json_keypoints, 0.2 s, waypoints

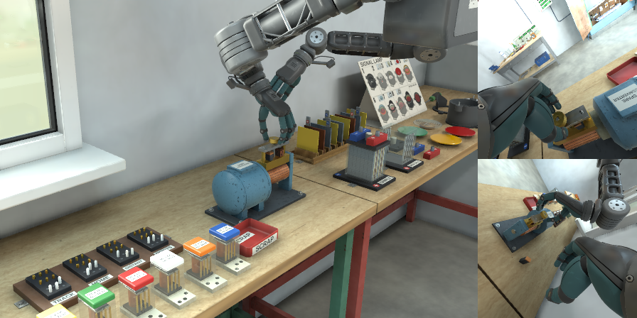R 539 -112 245, 39 11 -92, -17 98 4, 46, tips 15 16 124, 21 77 125, 4 77 125, -12 78 122. L 404 81 193, -1 -2 -100, 99 11 -1, 37, tips 15 -21 124, 21 -73 126, 4 -73 126, -12 -73 122. Base. Camera -536 1266 707, 63 -69 -36, -74 -68 2
{"right": {"points": [492.7, -125.0, 355.0, 545.1, -144.5, 243.8, 533.6, -79.6, 246.6], "thumb": [14.8, 16.4, 124.3], "index": [21.0, 77.3, 125.0], "middle": [4.1, 77.4, 125.0], "ring": [-12.4, 78.3, 121.7]}, "left": {"points": [405.1, 82.9, 313.0, 432.4, 84.0, 192.7, 375.3, 77.8, 193.4], "thumb": [15.0, -20.6, 124.3], "index": [21.2, -73.2, 125.7], "middle": [3.8, -72.9, 125.6], "ring": [-12.4, -73.2, 121.8]}, "base": [0.0, 0.0, 0.000]}

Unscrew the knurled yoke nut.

{"right": {"points": [493.0, -124.9, 355.2, 545.3, -144.3, 244.0, 533.8, -79.4, 246.8], "thumb": [15.5, 16.2, 123.9], "index": [20.9, 77.5, 125.1], "middle": [4.1, 77.3, 124.8], "ring": [-12.5, 78.1, 121.7]}, "left": {"points": [407.5, 82.0, 314.1, 435.3, 78.5, 193.9, 378.1, 83.3, 194.2], "thumb": [14.5, -20.8, 124.2], "index": [21.2, -71.8, 125.7], "middle": [3.8, -72.7, 125.6], "ring": [-12.4, -72.3, 121.8]}, "base": [0.0, 0.5, 0.000]}
